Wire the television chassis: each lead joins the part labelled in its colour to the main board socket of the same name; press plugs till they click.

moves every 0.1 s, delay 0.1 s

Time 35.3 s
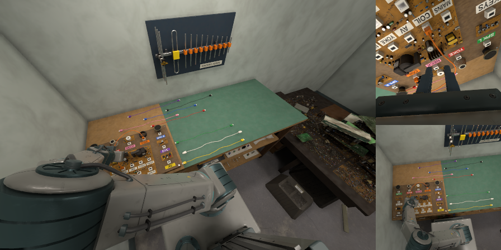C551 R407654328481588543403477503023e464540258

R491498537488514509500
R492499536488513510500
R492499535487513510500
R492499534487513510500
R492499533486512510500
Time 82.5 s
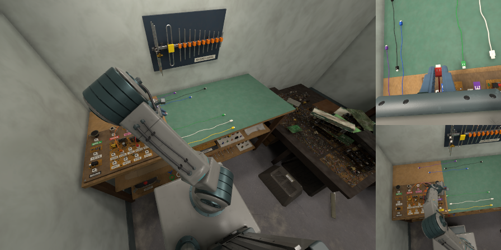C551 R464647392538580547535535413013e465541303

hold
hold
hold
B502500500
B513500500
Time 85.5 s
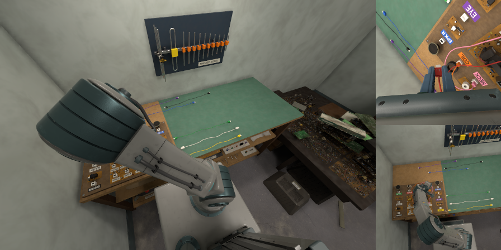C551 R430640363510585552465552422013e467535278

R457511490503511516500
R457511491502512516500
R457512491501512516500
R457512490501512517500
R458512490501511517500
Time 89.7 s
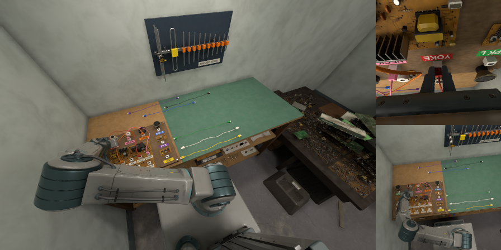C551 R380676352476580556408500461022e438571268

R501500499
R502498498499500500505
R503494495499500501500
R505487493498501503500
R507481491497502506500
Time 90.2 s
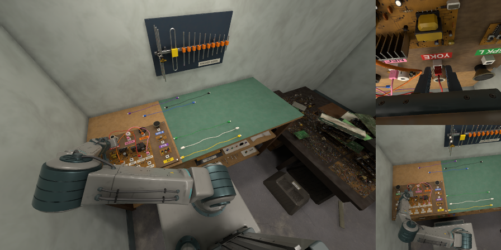C551 R381674351476580555408499461028e439568268

R508476493494503509500
R508476497491503513500
R507477503489504515500
R507479507488505516500
R507480510488505516500
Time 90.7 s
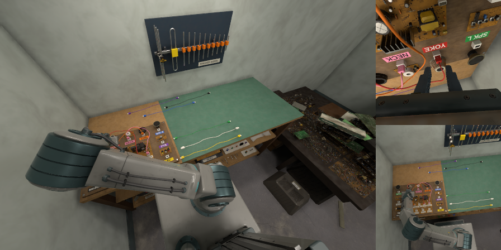C551 R385663349463581546408476468028e451550282

R508482513487505515500
R509485517487505515500
R510489519487505514500
R511491520487505514500
R512494520486505513500
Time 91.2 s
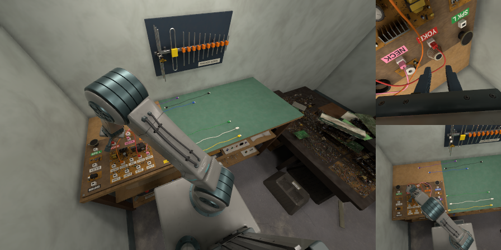C551 R389656357445577532417446487028e471541313

R513496521485505513500
R514498523485505513500
R515499524484506512500
R515501524483506512500
R514501525483506511500
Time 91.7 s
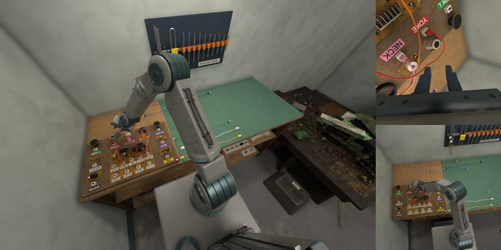C551 R395654367433571520429430509028e495549342

R515501526483506511500
R516500526483506510500
R516501526483506509500
R516500527482506509500
R516501527482506508500
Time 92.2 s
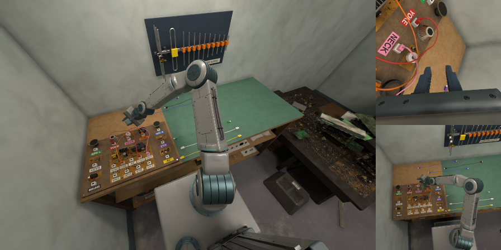C551 R402654379423563508444426537028e519567361

R517501528482506507500
R517501527481506506500
R517501527481506505500
R517502529481507504500
R517503529481507503500e515524506
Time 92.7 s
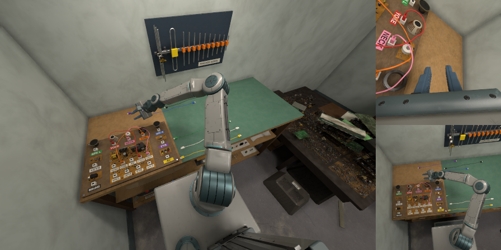C551 R410654393417556497457438565028e533582367

R517505529481507502500e510521505
R518507530481507501500
R517509529481507500500
R516513528481507499500
R516517527482508498500
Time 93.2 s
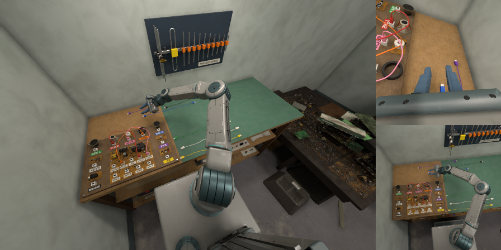C551 R419658410415552489468466589028e534591369

R514520526482508496500
R512523523483508495500
R508524520484507495500
R505524515488506496500
R501520511492505497500
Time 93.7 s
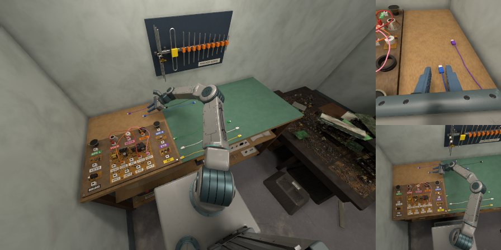C551 R424668420417554485478493597028e527599371

R499514505496503498500
R499508502
hold
R500501500500500499500
hold
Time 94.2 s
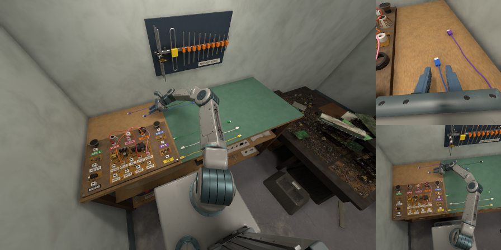C551 R424674422418555485481499598028e524601372

R499500500500500500500
R500500500
R500500500
R495502498
R488506497
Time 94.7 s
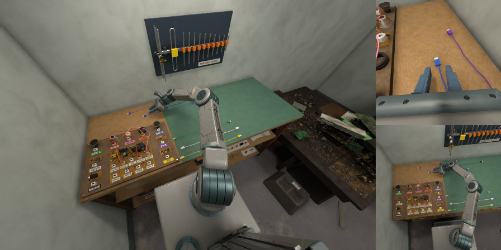C551 R424674422418556485481499598028e524601372

R479511495500501499500
R474514494
R476515493500501499500
R484515496
R492512498
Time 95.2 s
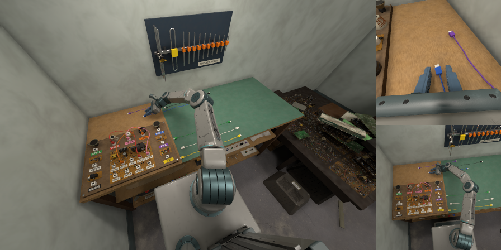C551 R414680419419557485482500598028e516606372

R496508499
R498504500
R500502500
hold
R500500500500500500472
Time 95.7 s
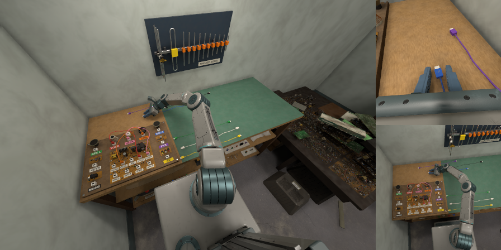C551 R412683419419557486482500598028e514608372

hold
R500500500
hold
hold
R500497500
R500493500e502496500
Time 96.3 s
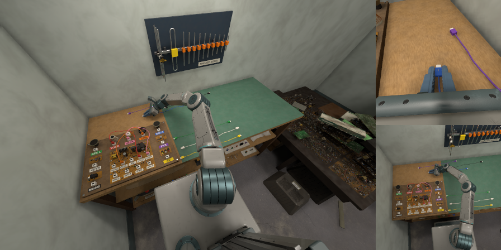C551 R412683419419557486482500598013e514608372

R500487500e504493500
R500484500
R500484500
R500488499
R500493499
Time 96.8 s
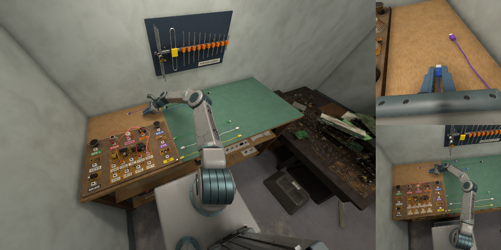C551 R412677419419557486482500598013e516603372

hold
hold
hold
R501498499502499498500
R502496498505499496500
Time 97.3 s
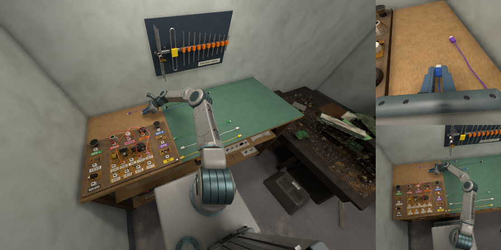C551 R413675419419558486482499598013e516602371

R504493496509498494500
R506491494512496491500
R507489493514495489500
R506487492516495489500
R507487491516494489500
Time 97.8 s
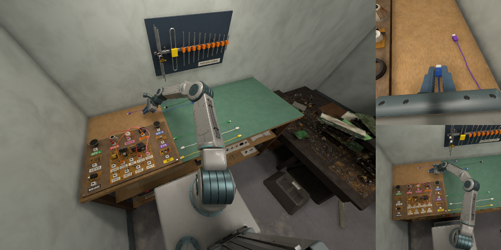C551 R416670416431572496473479594013e515586368

R508487492515494489500
R507487492515493488500
R507487492515493488500
R508487491515493488500
R509487491514492488500
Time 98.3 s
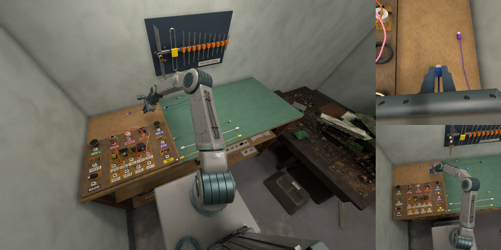C551 R419664412444583508458464583013e509567360

R508487490514492488500
R509487490513491488500
R509487490513491488500
R510488490513490488500
R510488489513490488500
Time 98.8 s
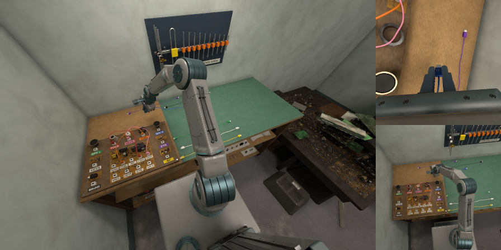C551 R424658407459589521438456565013e500552348

R512489487512490488500
R512490487512489488500
R513491486511489488500
R513492486511488488500
R514493485511488488500e489484475
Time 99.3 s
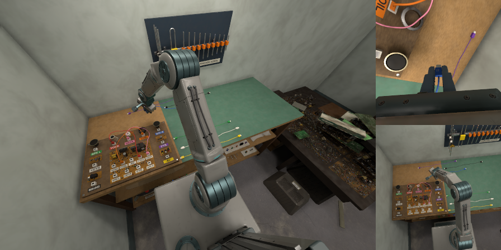C551 R430653401472590533419460543013e493542334

R515495485510488488500
R515496484509488488500
R516499483509487488500
R516501483509486488500
R516503483509486488500
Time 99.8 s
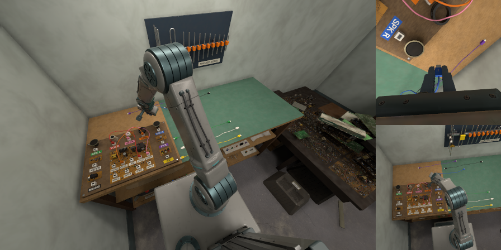C551 R438652393481588543405472516013e488535321

R516505483508486489500
R515509483508485490500
R515513484507485490500
R513518485507484490500
R511521488507484490500
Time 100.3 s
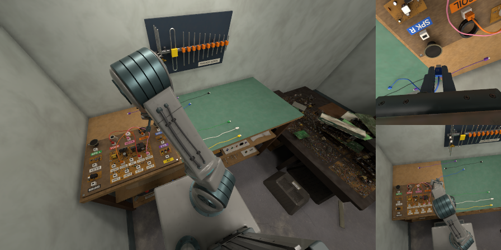C551 R446657385484585550401489488013e473536306

R509523491507483491500
R507524494506484493500
R505523496505486494500
R503521497504490496500
R502516499503494498500
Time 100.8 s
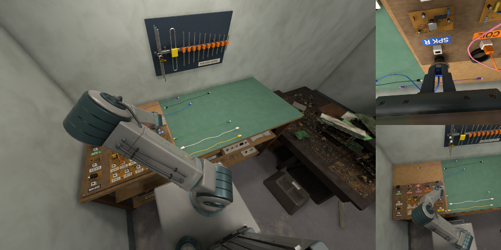C551 R449668381481582554407503462013e451552294

R502510500501497499500e486516496
R501505500e494508498
Re498502499
hold
hold
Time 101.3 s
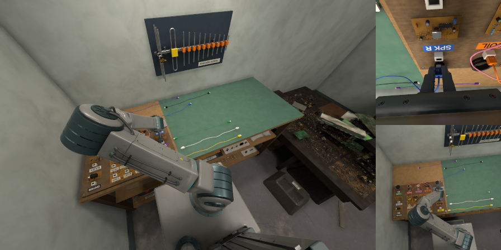C551 R450671381480582554408504460013e447557293

hold
R500502498499500501500
R500503497499501502500
R501504498
R500505499
R500506500
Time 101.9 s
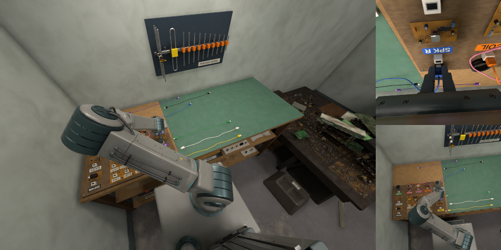C551 R450673381479582553408502461013e447558293

R500506500
R500506500499500500500
R500506500
R501507500
R501510500499500499500
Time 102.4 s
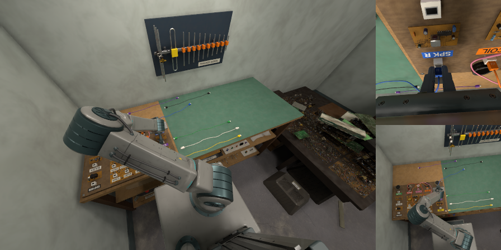C551 R449675381479582553408502461013e445560295

R500512500
R500513500498500498500
hold
hold
R501504500
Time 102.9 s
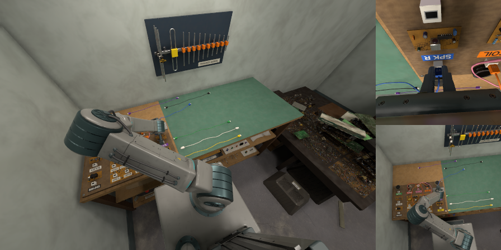C551 R449676381479582553408502461013e444562295

R501500500499500500500
R501499500
R501499500500500500500
hold
hold
R501499500500500500510
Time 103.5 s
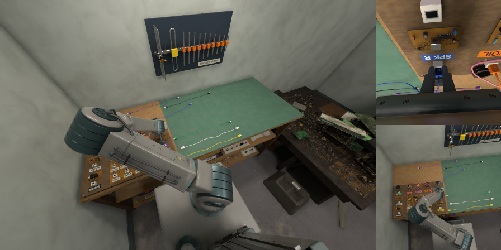C551 R450676381479582553408502460013e445561295

hold
hold
hold
R500499499
R501495497
R503490494501499499500
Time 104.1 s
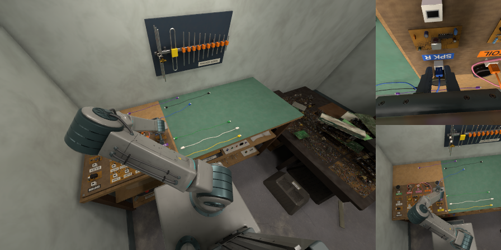C551 R450676380479582553408502461023e446560295

R506481491501497496500e509484486
R508475491502495492500
R509470496502492488500
R509471503503490486500
R509474510503489484500
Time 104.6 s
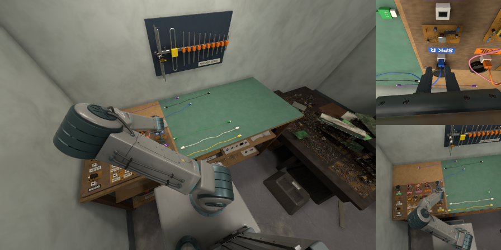C551 R453665377485583553413514453023e454548289

R510478515503488483500
R512483520502489483500
R514487523501489484500
R515490525501489484500
R515491527502488483500
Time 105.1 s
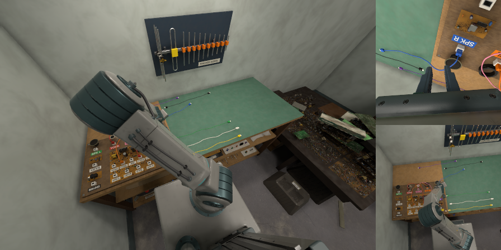C551 R459656386498584554432538438023e473535304

R516495526501488483500
R515498525500489483500
R516499526499489483500
R516500526499489483500
R516501526498488483500
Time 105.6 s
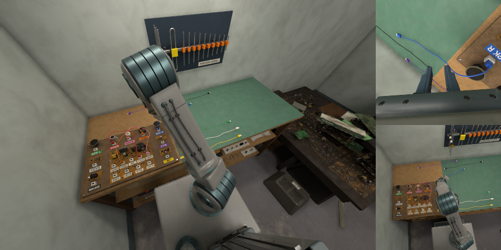C551 R466654399511582556460555427023e482536318

R516500526498488483500
R516500527498489482500
R515500526498489482500
R515500526497489483500
R516500526497489483500
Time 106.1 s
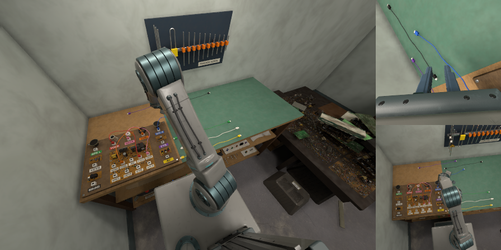C551 R474654412524579556493559420023e484541327

R517501527497489483500
R515502526496489483500
R515502526495490483500
R516503526495490483500
R515506526495490483500
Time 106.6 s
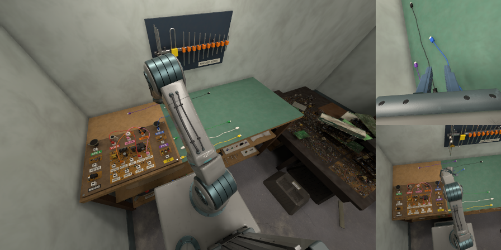C551 R482655426536574556524551417023e484549337

R515509525495490483500
R514511524494490482500
R514513523494491482500
R513516522494491483500
R513518521493491483500
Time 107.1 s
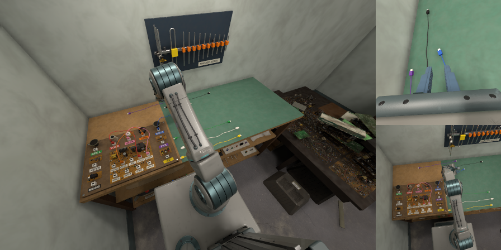C551 R489660438548567556551531420023e482561346

R513520519493491483500
R511521518493492484500
R510520515494494486500
R509518513495495489500
R507513509497497494500
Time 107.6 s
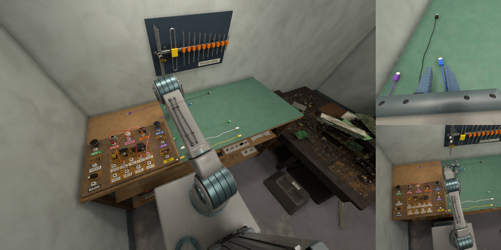C551 R495670447558559556566505425023e481575354

R504508505499498497500
R502503502
hold
hold
R505504503499500500500
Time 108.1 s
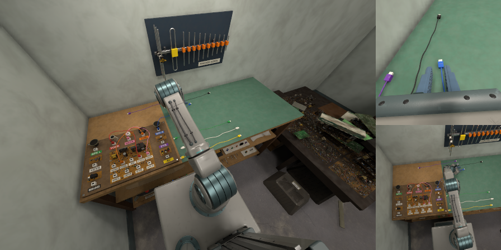C551 R496673449559558556569501427023e480578355

R510509507498499501500
R516514511497499501500
R518516512497499501500
R515516510
R509515507499499500500
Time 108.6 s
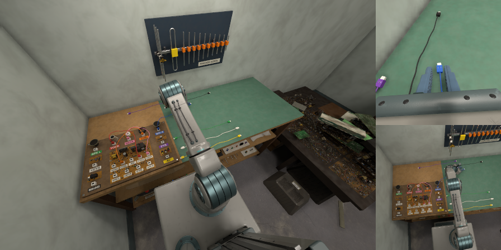C551 R503680454558561554569499428023e485583360

R504510504
R502507502
R501503501
hold
R500500500
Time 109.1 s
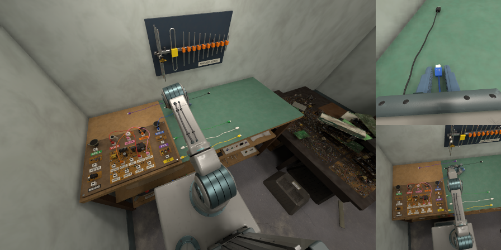C551 R504683455558561555570498428023e486586361

R500500500500500500477
hold
hold
hold
R500499500
R500496500
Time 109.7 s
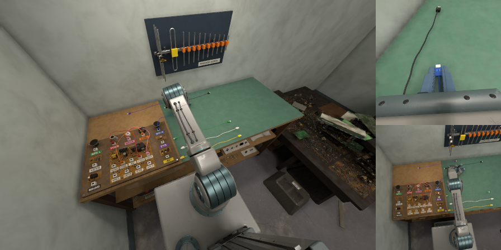C551 R504683455558561555570498428013e486586361

R500492500
R500487500
R500484500
R500485500
R501489500
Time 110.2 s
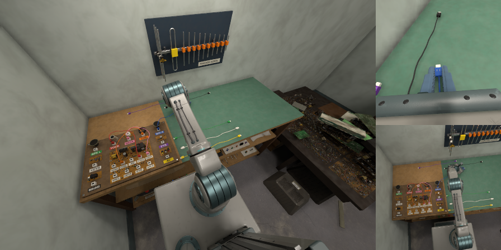C551 R504677455558561555570498428013e486582360

R500494500
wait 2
R500500500
hold
R499498499500500502500
R497495496500501504500
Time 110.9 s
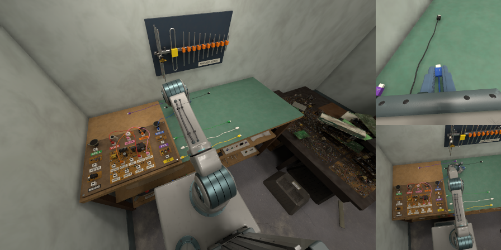C551 R504676455557561555570499428013e487580359

R494491492501503509500
R490486488501504514500
R487483485502505517500
R486480483502506519500
R484480481501507520500
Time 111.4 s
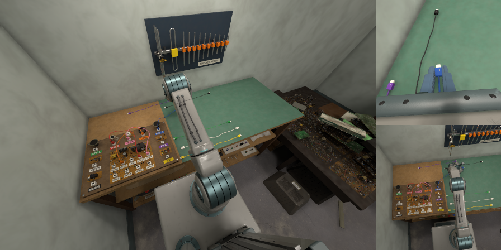C551 R499669449545572553563516424013e491567355

R484479482501507520500
R483480481501508519500
R482480480501508519500
R482481479501509519500
R481482478500509519500
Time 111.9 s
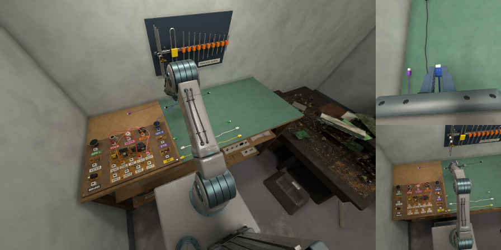C551 R491659440528582550545534418013e498552347

R479485476500509519500
R478487475500510518500
R480490477499509516500
R483494482499508513500
R490497489499505509500
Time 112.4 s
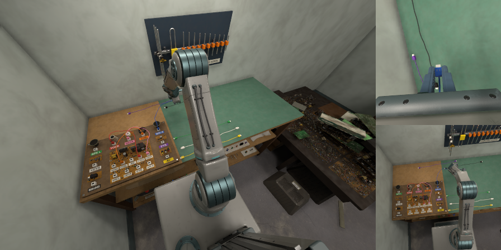C551 R480652428509588546517544412013e503543340

R495499494
hold
hold
hold
hold
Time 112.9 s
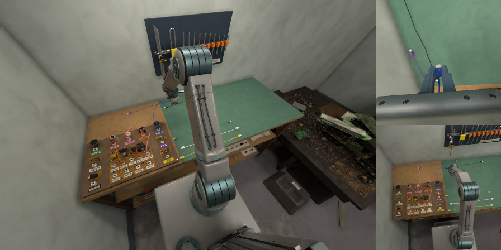C551 R479652426507589546513544411013e504542339

hold
B498500500
B489500500
B474500500
B459500500
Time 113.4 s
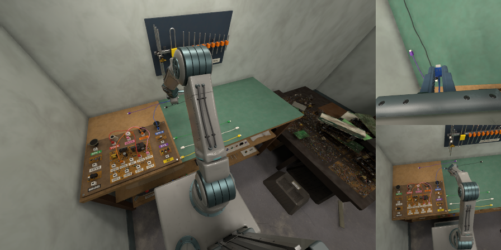C551 R479653426507589545514544411013e504542338

R501498498501500500500 B447500500
B439500500
B435500500
R500499499 B436500500
B441500500
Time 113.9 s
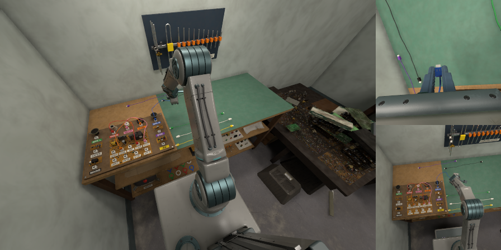C551 R479652426507589546514545412013e504542336

B451500500
B463500500
B479500499
hold
hold
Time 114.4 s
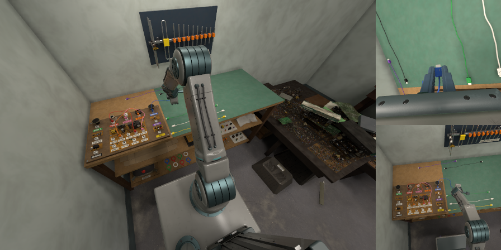C551 R479652426507588546514545412013e503542339

hold
hold
hold
hold
R497500497499501503500
